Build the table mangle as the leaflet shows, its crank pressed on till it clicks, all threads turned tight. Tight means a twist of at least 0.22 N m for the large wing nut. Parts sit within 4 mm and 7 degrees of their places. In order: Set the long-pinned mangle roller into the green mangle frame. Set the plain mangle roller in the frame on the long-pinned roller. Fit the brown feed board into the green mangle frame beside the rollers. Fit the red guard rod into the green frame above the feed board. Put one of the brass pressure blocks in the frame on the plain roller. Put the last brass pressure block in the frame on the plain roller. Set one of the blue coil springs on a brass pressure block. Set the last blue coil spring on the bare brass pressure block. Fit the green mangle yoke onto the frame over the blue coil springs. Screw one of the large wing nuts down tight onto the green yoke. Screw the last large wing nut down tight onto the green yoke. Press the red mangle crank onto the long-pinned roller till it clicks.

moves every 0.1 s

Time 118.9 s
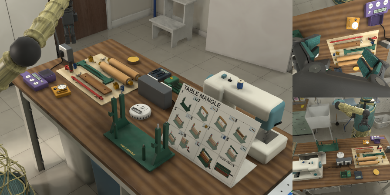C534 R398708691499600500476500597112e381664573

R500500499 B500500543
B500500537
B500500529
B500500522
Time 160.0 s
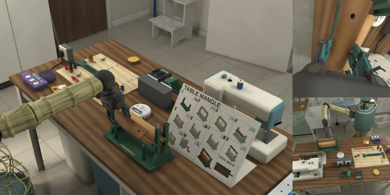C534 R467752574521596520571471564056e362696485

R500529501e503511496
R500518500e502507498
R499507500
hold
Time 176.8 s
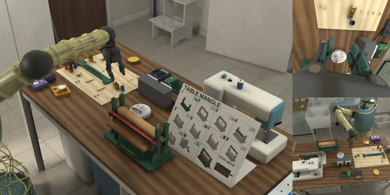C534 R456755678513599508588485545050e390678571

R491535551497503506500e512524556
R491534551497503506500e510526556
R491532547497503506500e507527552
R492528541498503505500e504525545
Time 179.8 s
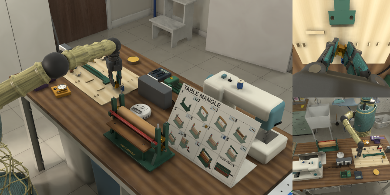C534 R451786709500600501592500539027e396699606

R500468498e496488496
R504458492499502500500e495485492
R507453482500504500500e494479486
R512458469500507500500e495478476
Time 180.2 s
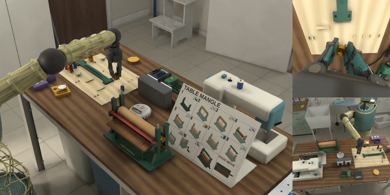C534 R453769705500600500593500537027e394692602

R517464458500510500500e497481469
R521471452500512500500e498484465
R521475450500512500500e498486465
R521476449499512500500e497487466
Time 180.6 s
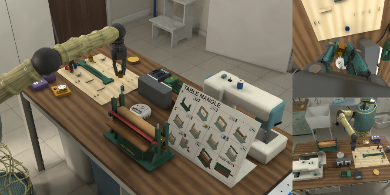C534 R461755685500600501598500520027e393684586

R521476449499512500500e496488468
R521476449500513500500e495489469
R521476449500513500500e495491470
R521476450499512500500e495493472
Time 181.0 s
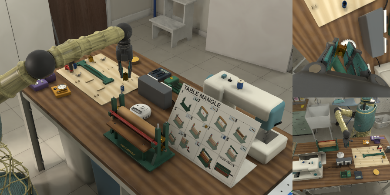C534 R470745662500600501600500501027e391680572

R521477450499512500500e495493475
R521478449500512500500e495494476
R522479448500512500500e495496476
R522480448499512500500e496498478
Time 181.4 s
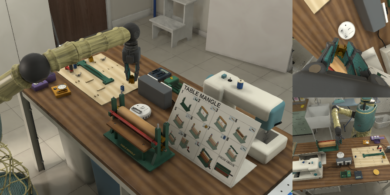C534 R480736639500600501598500482027e389677560

R522482448499513499500e497499480
R522484447499513499500e497500482
R522485447500513500500e498502484
R523486447500513500500e500504486
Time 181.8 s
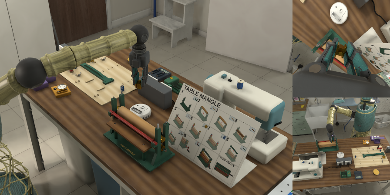C534 R490728615500600501593500463027e388678552

R523488447499513500500e501506488
R522490446499513500500e503507490
R523491446499513499500e504508492
R523491446499513499500e506511495
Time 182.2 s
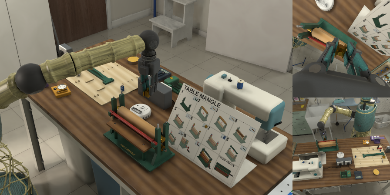C534 R499725594500600501585500447027e389681547

R523492446499513500500
R522494447500513500500
R522498450499512499500
R517509460499509499500
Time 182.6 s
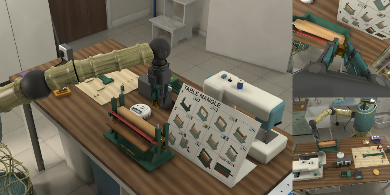C534 R509722569500600501572501431027e394688548

R512520473499507500500
R507521486499504500500
R503515496
R499507500
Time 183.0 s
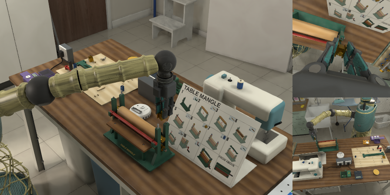C534 R514730558500600500566500425027e396693546

hold
hold
R500499501
R500500501e500504497
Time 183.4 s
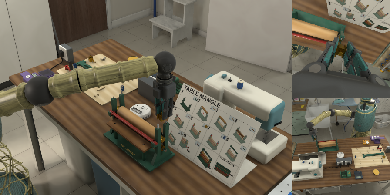C534 R514731558500600500566500425027e395693545

R499504501
R499509500
R500514501
R500517502
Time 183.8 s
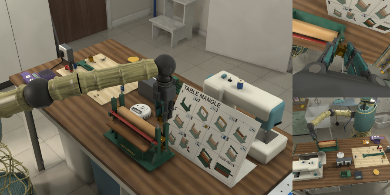C534 R514735558500600500566499425027e395694543

R499518501
R499518500
R499520500
R499523501
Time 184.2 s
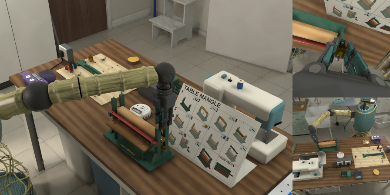C534 R514744559500600500566499425027e395695539

R500522501
R500519500
R500514500e501506493
R499510501
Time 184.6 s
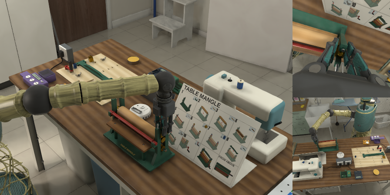C534 R514753558500600500566500425027e395698536

R499505501
hold
hold
hold
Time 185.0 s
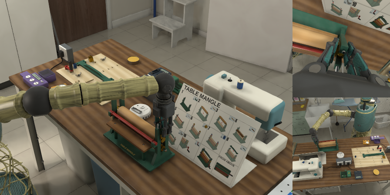C534 R513754559500600500566499425027e395698535

R500501500500500500510
R500501501500500500508
hold
R499499500
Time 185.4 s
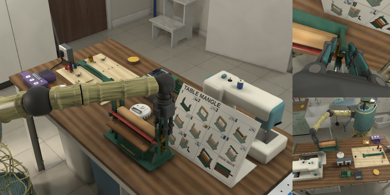C534 R514755559500600500566500425035e395698536

hold
hold
hold
R500493501
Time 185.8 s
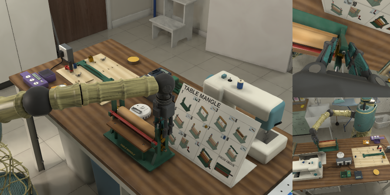C534 R513755559500600500566500425035e395698535

R500485501
R500474501
R499464501
R499453501
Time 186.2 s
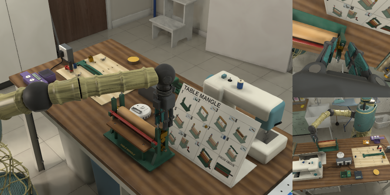C534 R514744559500600500566500425035e395695539

R499447500e502494522
R499449501e505498526
R500456501e507503530
R500469501
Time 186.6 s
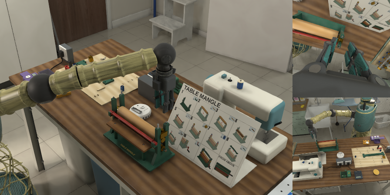C534 R513720559501600500566500425035e397693550

R500482501
R500492500
hold
hold
hold
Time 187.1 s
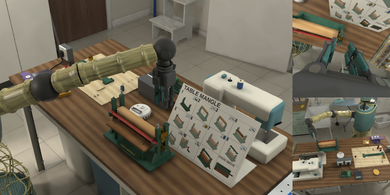C534 R513717558500600500566500425035e398695555

B501500501
B505500511
B512500528
R502501505 B519501543
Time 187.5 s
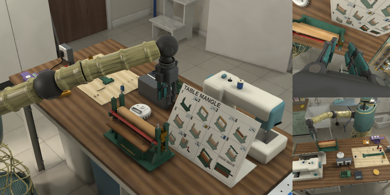C534 R516717565501600500568500427035e403695562

B522501551
R500500503 B522501548
R498498499 B518501538
B510500523
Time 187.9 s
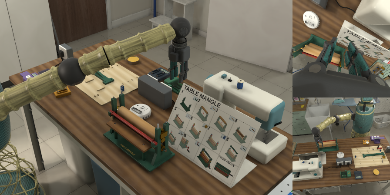C534 R533717610500600499579499439035e420695586

R499499498
R497497496
hold
hold
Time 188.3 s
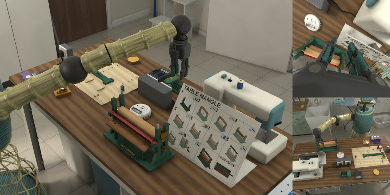C534 R533717613500600500580499440035e421695587

hold
hold
hold
R500500500
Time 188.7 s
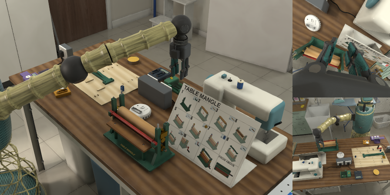C534 R533717614500600500580499440035e421695587

hold
hold
R497501505500497500515
R493503510500494500500
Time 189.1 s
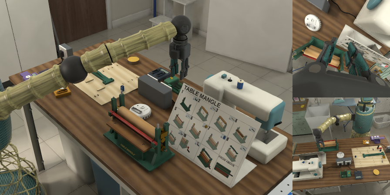C534 R533718615500600500582500442040e421694587

R486505518500488500500
R479507526500482500500
R472510536500476500500
R468513543500471500500e491485481
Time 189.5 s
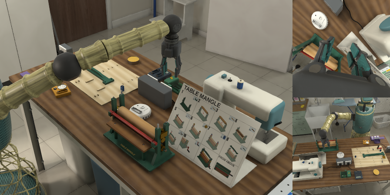C534 R523722628501600499595499470050e416685578

R465514547500469500500e493490487
R465515547501468501500e495492493
R465516548501467501500e497495498
R465515549501467500500e499497502
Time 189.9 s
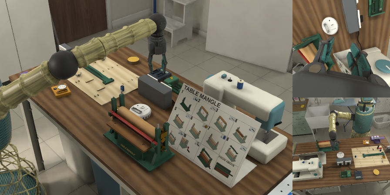C534 R508729649501600500598499519050e414681574

R464515549500468501500e500500506
R464515548500468501500e501502509
R465516548500467501500e502503512
R465516548501467501500e503504515
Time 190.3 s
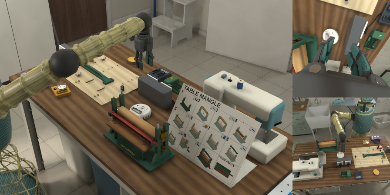C534 R492736670501600500577500564050e414681578

R465516548501468501500e503505517
R465517548500468500500e504507520
R465516548500468500500e504507522
R465515548500468501500e503508524
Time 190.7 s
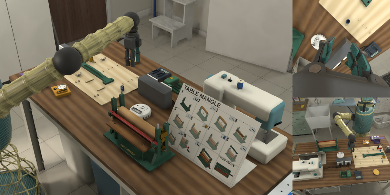C534 R476743692500600500536500593050e415684587

R465516547500468501500e503509526
R465516548500468500500e502510528
R465516548501468500500e502511530
R465515547501468500500e501512531
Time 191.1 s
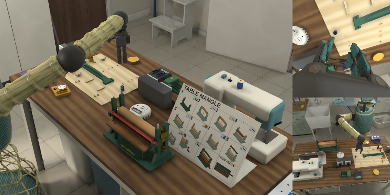C534 R461750713500600500487500599050e416688600

R465516547500468500500e500513534
R465516547500468500500e499514537
R465516548500468501500e497514538
R465516547500468501500e495515539
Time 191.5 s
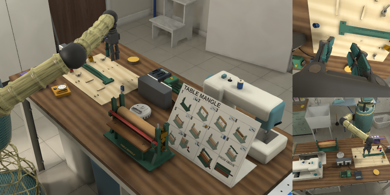C534 R447756732500600500446500584050e415694616

R465516547500468500500e493516539
R465516547501468500500e491516540
R465516547501468500500e489517541
R465515548501468500500e487519543
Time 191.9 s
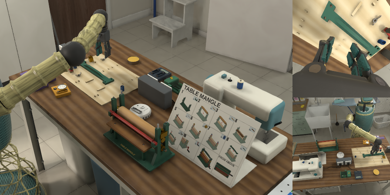C534 R430764755499600500410499543050e411701635

R465516548500468500500e484521544
R464516547500468500500e481520544
R465516546501469499500e478518544
R467514544501470499500e476519541
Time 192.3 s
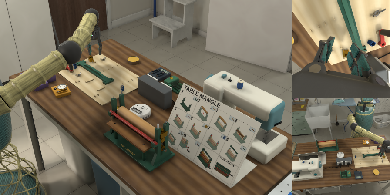C534 R414771776500600500400500495050e403710655

R472513537500474500500
R478511530500479500500
R485506520501486500500
R491503511501492500500
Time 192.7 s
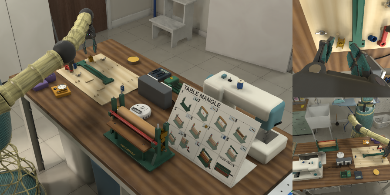C534 R406775788499600499405499468050e393717669

R497501505
hold
hold
hold
hold
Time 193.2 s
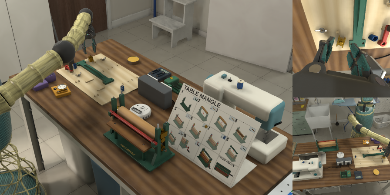C534 R405776789499600500406499466050e392717670

hold
R500507500500499500500
R501515499
R501522499e506512499
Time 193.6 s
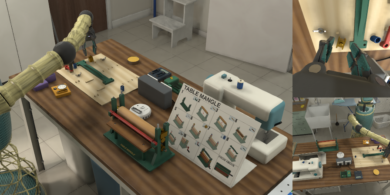C534 R405779789499600500406499465050e393718670

R501524500e505514500
R500522500e504512500
R500516500e503509499
R500508499
